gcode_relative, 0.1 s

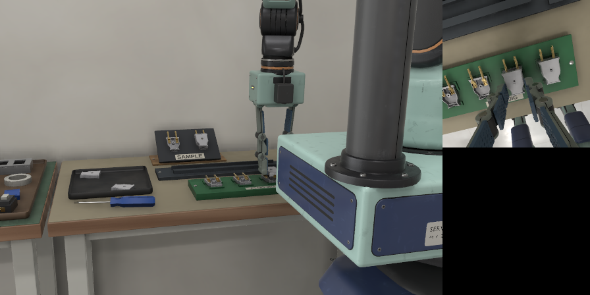R 407 51 906, 1 0 -100, -1 -100 0, 29. Base. Camera -486 393 1179, 94 -24 -25, -25 -97 1

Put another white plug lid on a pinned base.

G91 G1 X-0.2 Y-0.1 Z-1.0 A0.0 B0.0 C0.0 S21.1
